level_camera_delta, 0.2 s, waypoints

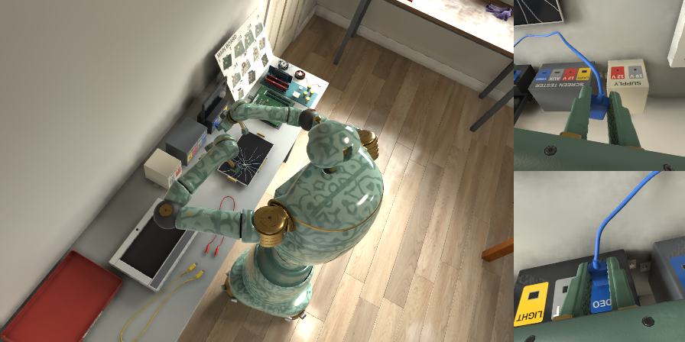R 54 1472 1076, -38 90 20, -46 0 -89, 19. L 6 1274 766, -26 92 28, -73 0 -68, 19. Base. Camera 1525, 13 86 50, 99 -15 0

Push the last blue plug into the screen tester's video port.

R488499506500500501481 L499500501500500500491 B500500500
